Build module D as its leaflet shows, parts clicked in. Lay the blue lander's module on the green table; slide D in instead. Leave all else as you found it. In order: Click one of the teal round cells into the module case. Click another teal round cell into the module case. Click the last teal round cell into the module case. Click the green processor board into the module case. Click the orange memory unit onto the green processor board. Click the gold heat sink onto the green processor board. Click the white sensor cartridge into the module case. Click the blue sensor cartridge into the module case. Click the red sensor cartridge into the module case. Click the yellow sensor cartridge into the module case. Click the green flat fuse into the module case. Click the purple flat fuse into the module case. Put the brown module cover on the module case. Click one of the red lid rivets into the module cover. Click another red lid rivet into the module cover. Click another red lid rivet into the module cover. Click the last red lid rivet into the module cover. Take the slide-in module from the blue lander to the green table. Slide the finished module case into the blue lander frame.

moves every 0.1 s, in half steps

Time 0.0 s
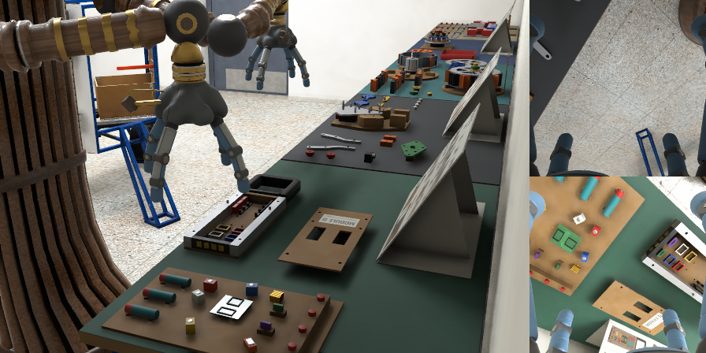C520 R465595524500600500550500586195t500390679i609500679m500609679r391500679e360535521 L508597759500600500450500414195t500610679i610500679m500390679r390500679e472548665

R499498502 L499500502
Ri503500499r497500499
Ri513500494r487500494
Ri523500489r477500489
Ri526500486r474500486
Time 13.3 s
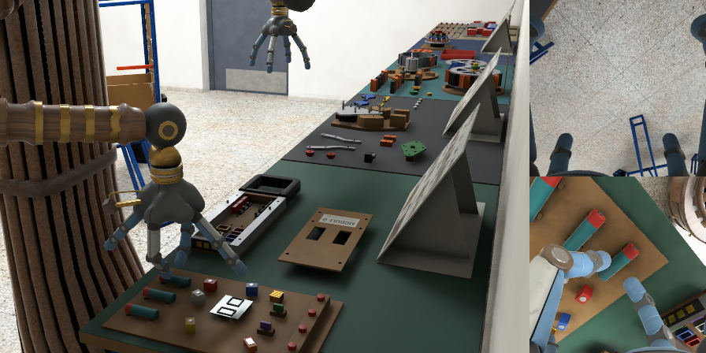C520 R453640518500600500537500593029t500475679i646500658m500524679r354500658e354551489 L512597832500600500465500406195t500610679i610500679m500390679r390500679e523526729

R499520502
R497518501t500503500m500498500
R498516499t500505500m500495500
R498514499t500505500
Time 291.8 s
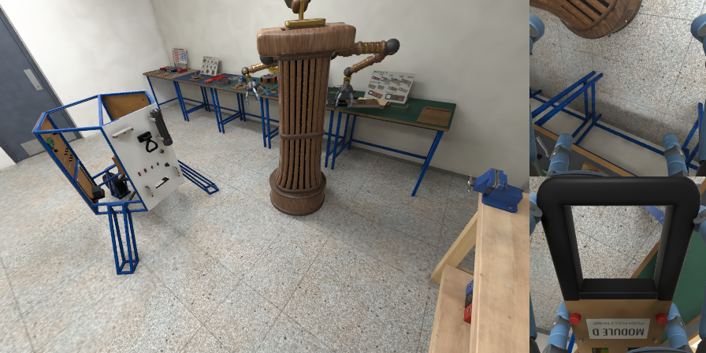C537 R681704804499600500580501560183t500394679i599508681m508597681r405492682e731577732 L467689828535591477408529474195t500610679i610500679m500390679r390500679e542600834

Rt502527505r537530500
R499494497499500491500t502527505
Rt502527505e500498513 B498501502
Rt503527505e501496509 B490505507
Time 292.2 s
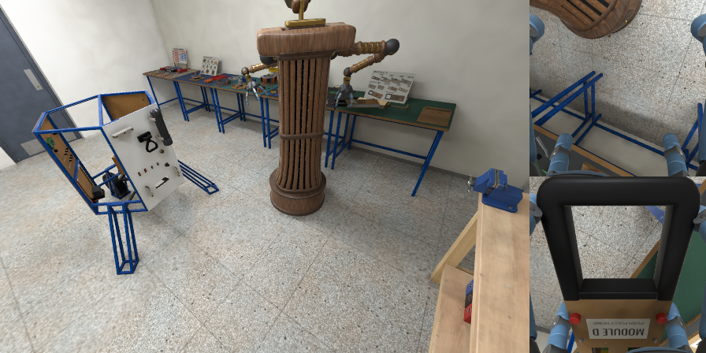C537 R680704805500600499580500560183t500394679i599508681m508597681r405492682e731577733 L466689828535591477408529474195t500610679i610500679m500390679r390500679e541600834

R497492497t503528505e501496509 B479511513
Rt503528505e501496511 B468517520
Rt503528505e501498511 B459521526
Rt503528505e500498513 B452525530
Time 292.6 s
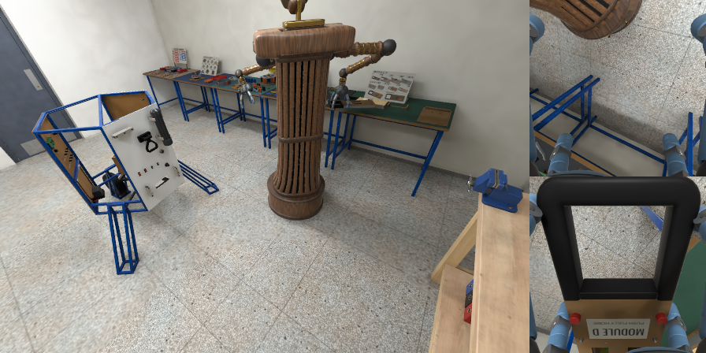C537 R666704796500600500575500566183t500394679i599508681m508597681r405493682e723577729 L451689804537591480410529468195t500610679i610500679m500390679r390500679e528600819

Rt503528505e499498515 B447527533
Rt503528505e499498515 B445527535
Rt503528505e501500515 B446527535
Rt503528505e498496512 B448526533
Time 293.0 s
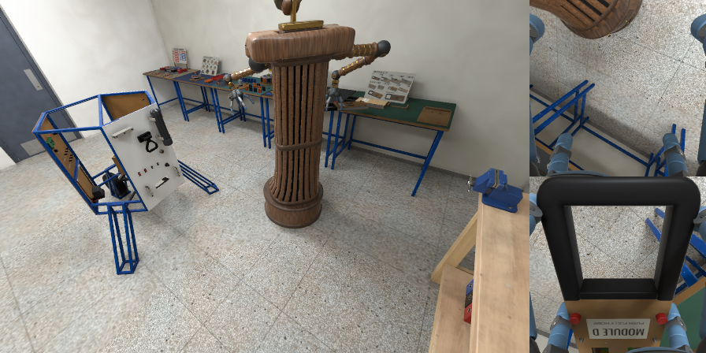C537 R646704782500600500568500573183t500394679i599508681m508597681r405493682e710577721 L432689767539591484414529458195t500610679i610500679m500390679r390500679e507600790

Rt503528505e498496512 B453524530
Rt503528505e498494512 B459521527
Rt503528505e499494510 B468517521
Rt503528505e499494510 B478511514
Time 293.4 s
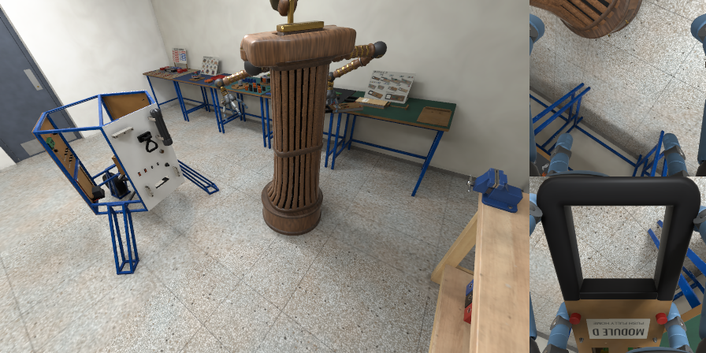C537 R633704771500600500562500578183t500394679i599508681m508597681r405492682e701577715 L420689740540591487417530452195t500610679i610500679m500390679r390500679e492600767

Rt503528505i465469502e497494508 B489506507
Rt503528505e497494508 B495504504
Rt503529505e498492506 B493510508
Rt503529505e498492506 B486520515
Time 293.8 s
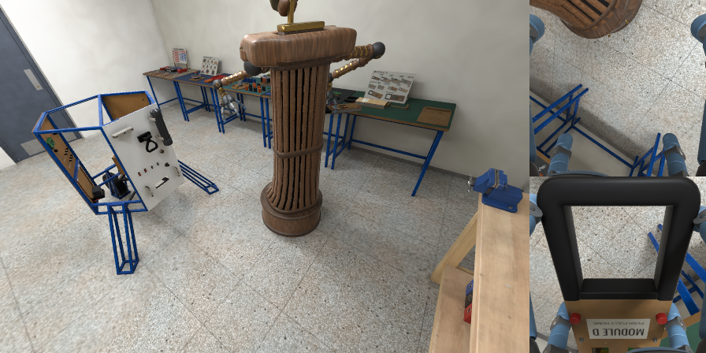C537 R629705771499600499560501580182t500395679i599508681m508597681r405493682e697577714 L417689735540591487418528450195t500610679i610500679m500390679r390500679e488600761

Rt503529505e497494508 B478530521
Rt503529505e497494509 B472538526
Rt503529505e496496511 B467544531
Rt503529505e496498513 B464548534
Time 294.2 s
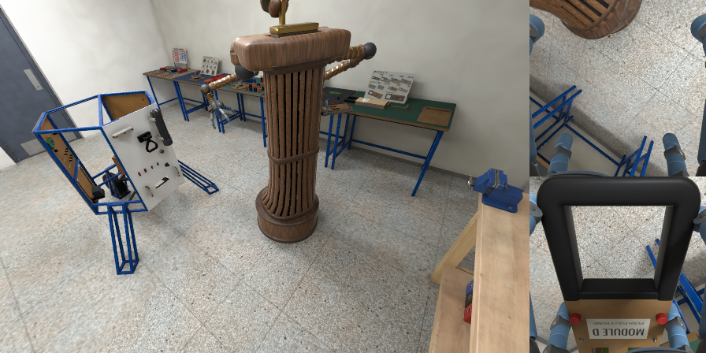C537 R604704758500600500553500585182t500395679i599508681m508597681r405493682e681577710 L396689703541591491423529443195t500610679i610500679m500390679r390500679e467600740

Rt503529505e496498513 B462549535
Rt503529505e496496513 B463547535
Rt503529505e496496511 B465545534
Rt503529505e496494511 B469541531
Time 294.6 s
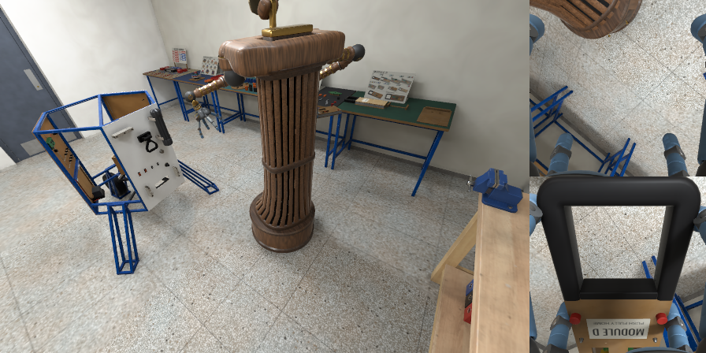C537 R581704745500600500545500589182t500395679i599508681m508597681r405493682e658577703 L379689671542591495429529436195t500610679i610500679m500390679r390500679e444600709

Rt504529505e494496511 B473535526
Rt504529505e494494511 B479527520
Rt504529505e495494509 B487519513
Rt504529505e495494509 B495509507
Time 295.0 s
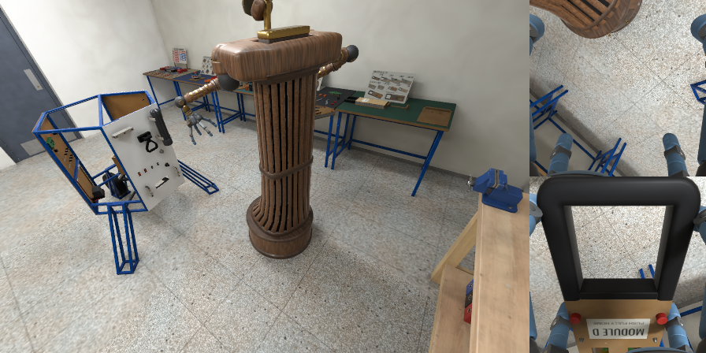C537 R566704734500600500539500592182t500395679i599508681m508597681r405493682e646577698 L369689647542591498433530432195t500610679i610500679m500390679r390500679e431600690

Rt504530505e496494507 B499506504
Rt504530505e496494507 B499514508
Rt504530505e496494507 B497527515
Rt504529505e496494507 B495538521
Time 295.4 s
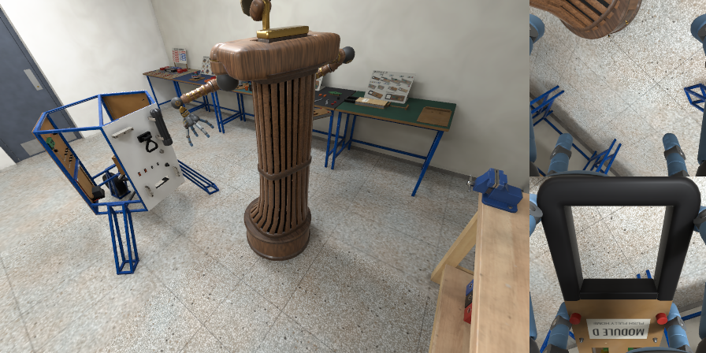C537 R555705732499600499536501593182t500395679i599508681m508597681r405493682e638577697 L362689638541591499435528429195t500610679i610500679m500390679r390500679e423600684

Rt504529505e495494509 B494548526
Rt504529505e495496509 B493556531
Rt504529505e495496509 B492560534
Rt504529505e495496509 B492561534
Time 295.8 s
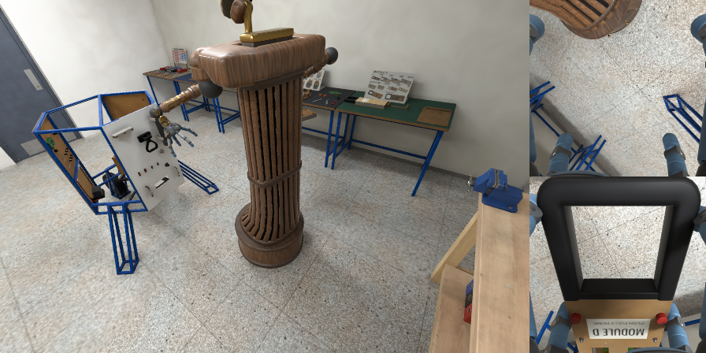C537 R521704718500600500526500597182t500395679i599508681m508597681r405493682e610577693 L338690605542591504443529423195t500610679i610500679m500390679r390500679e397600660

Rt504529505e495496509 B492561534
Rt504529505e493494508 B493558533
Rt504529505e492496510 B493552530
Rt504529505e492496510 B494545526
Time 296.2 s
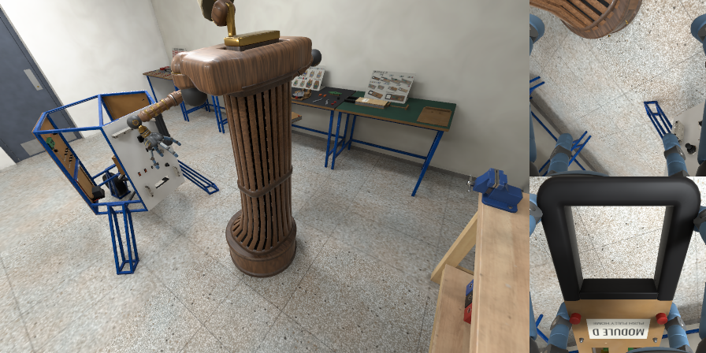C537 R490704703500600500517500599182t500395679i599508681m508597681r405493682e580577686 L319689573541591508451530418195t500610679i610500679m500390679r390500679e372600632

Rt504529505e492496510 B496536521
Rt504529505e492496510 B498524514
Rt504529505e493494508 B499512507
Rt504530505e493494508 B500506503
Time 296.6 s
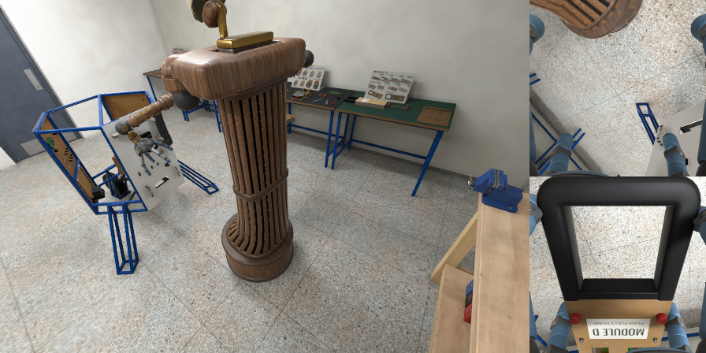C537 R479704696501600500513500599182t500395679i599508681m508597681r405493682e566577682 L312690560541591510454530416195t500610679i610500679m500390679r390500679e361600618

Rt504529505e493494508 B504511506
Rt504529505e493494508 B508522512
Rt504529505e491496508 B511533517
Rt504529505e491494508 B513543522
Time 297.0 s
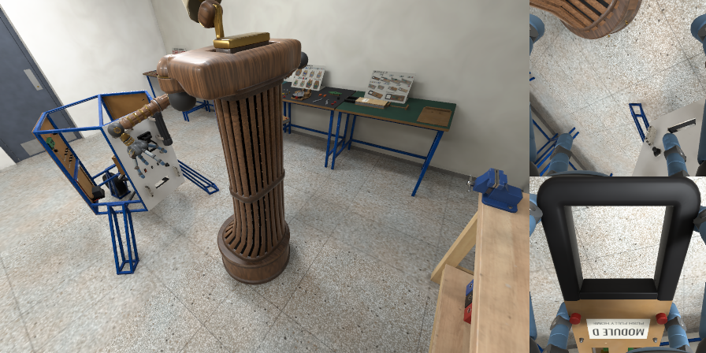C537 R464705692500600499509501600182t500395679i599508681m508597681r405493682e554577681 L303689549540591510457529414195t500610679i610500679m500390679r390500679e350600610

Rt504529505e494494506 B516551527
Rt504529505e494494504 B517556530
Rt504529505e494494504 B518559531
Rt504529505e494494506 B518559532
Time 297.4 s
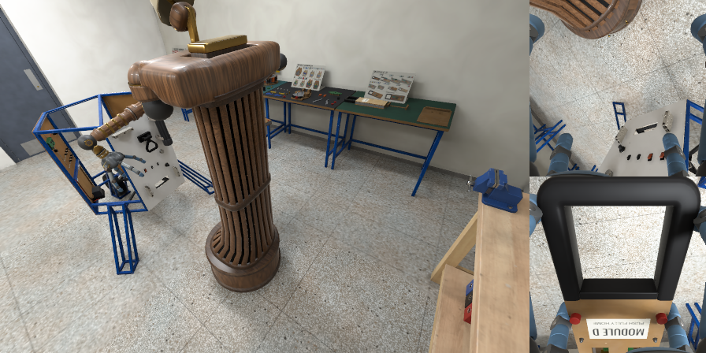C537 R427704677500600500499500600182t500395679i599508681m508597681r405493682e519577676 L280689520539591515466529411195t500610679i610500679m500390679r390500679e323600586

Rt504529505e492494506 B518558532
Rt504529505e491496508 B517556531
Rt504529505e489496507 B516552528
Rt504529505e489496507 B514544524
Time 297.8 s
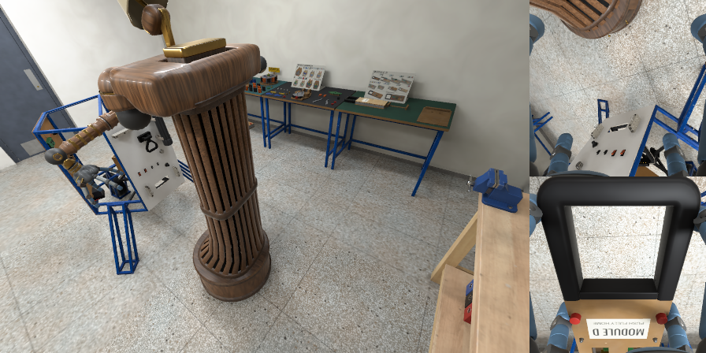C537 R393704660500600500490500600182t500395679i599508681m508597681r405493682e485577667 L261689490538591518474529408195t500610679i610500679m500390679r390500679e298600560

Rt504529505e489496507 B511535519
Rt504529505e489496507 B508525514
Rt504529505e489496507 B505515508
Rt504529505e489496507
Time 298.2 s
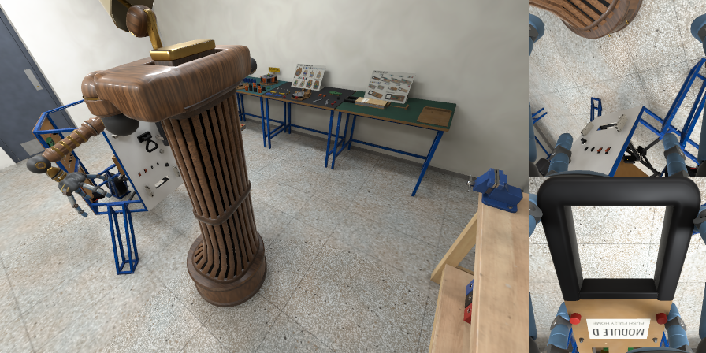C537 R380704652501600500487500599182t500395679i599508681m508597681r405493682e469577662 L255689478537591520477530407195t500610679i610500679m500390679r390500679e287600547

Rt504529505e489496507
Rt504529505e489496507
Rt504529505e489496507
Rt504529505e489496507
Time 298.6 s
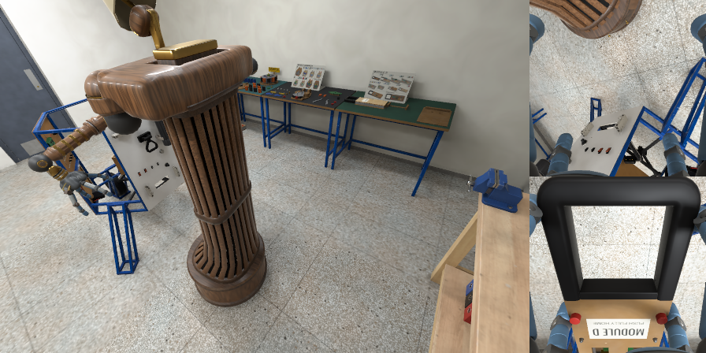C537 R381704654500600500487500599182t500395679i599508681m508597681r405493682e469577662 L256689479537591519477529407195t500610679i610500679m500390679r390500679e287600547

Rt504529505e489496507
Rt504529505e492494506
Rt504529505e492494506
Rt504529505e492494506
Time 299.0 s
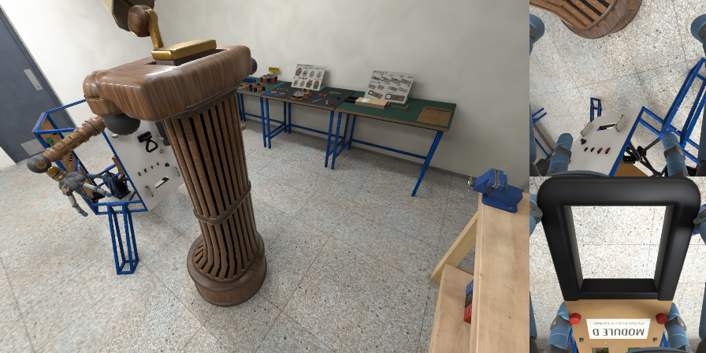C537 R381704653500600500487500599182t500395679i599508681m508597681r405493682e468577662 L255689478537591520477529407195t500610679i610500679m500390679r390500679e287600546

Rt504529505e492494506
Rt504529505
R499492496t504529505
R498496493506498496500t504529505
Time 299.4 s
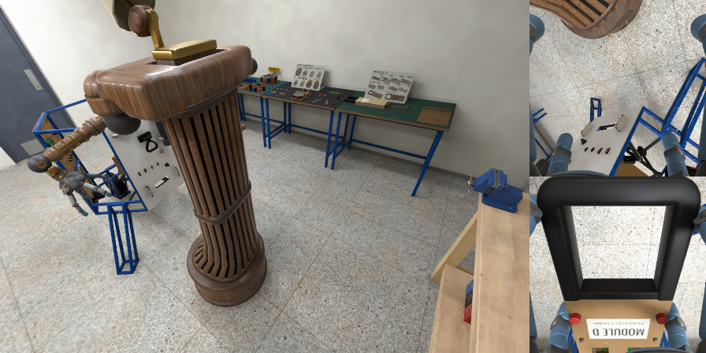C537 R381704653500600500487500599182t500395679i599508681m508597681r405493682e468577662 L255689479537591519477529407195t500610679i610500679m500390679r390500679e287600546

R496506488506492496500t504529505
R491518482506484496500t504529505
R486532472506476496500t504529505
R480542464505470497500t504529505
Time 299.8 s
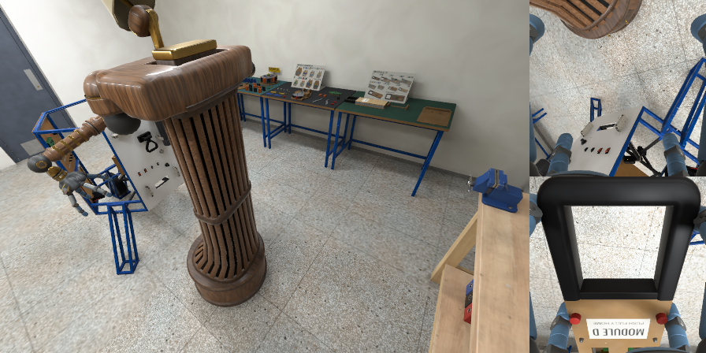C537 R378711648501600500472500596182t500395679i599508681m508597681r405493682e464582664 L255689478537591519477529407195t500610679i610500679m500390679r390500679e287600546

R478546459505466497500t504529505
R476548458506464496500t504529505
R476550458508464496500t504529505
R478550459507464498500t504529505
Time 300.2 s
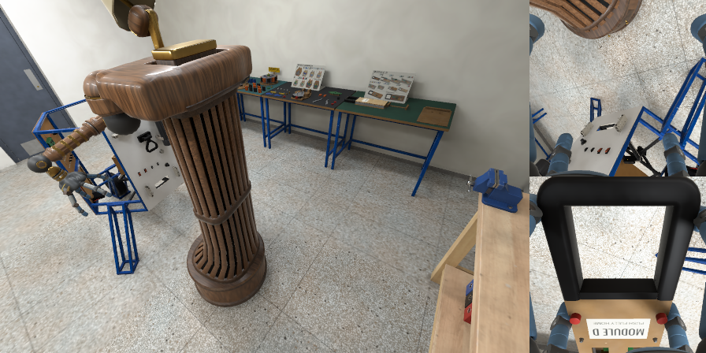C537 R373722641501600501450500586182t500395679i599508681m508597681r405493682e453592668 L255689478537591519477529407195t500610679i610500679m500390679r390500679e287600546

R478548459505466497500t504529505
R478548459507466498500t504529505e442542515
R476548458507464498500t504529505e446546510
R478548459507464498500t504529505e465566497
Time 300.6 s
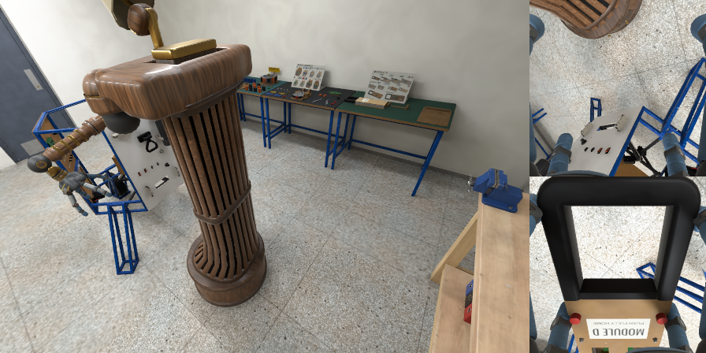C537 R368735632501600501427500569182t500395679i599508681m508597681r405493682e441602671 L255689479537591519477529407195t500610679i610500679m500390679r390500679e287599546

R478548459507466498500t504529505e473570493
R478548459506466500500t504529505e467564491
R476548458506466500500t504529505e476566484
R476550458508466501500t504529505
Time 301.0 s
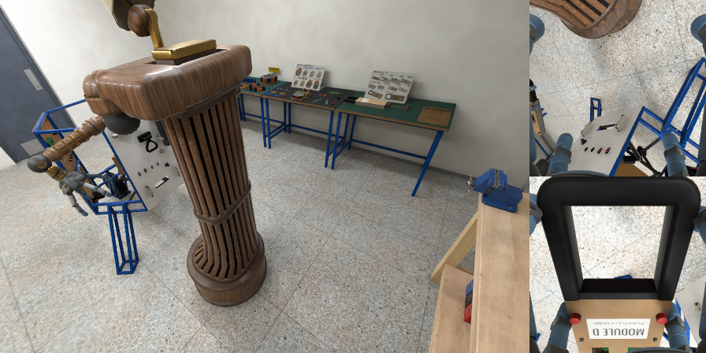C537 R362749622502600501410501543182t500395679i599508681m508597681r405493682e434617668 L255689479537591519477529407195t500610679i610500679m500390679r390500679e287600547

R475548460508466501500t504529505
R475546460506464502500t504529505
R477544463506464502500t504529505e471546486
R478544463506466502500t504529505e489558475
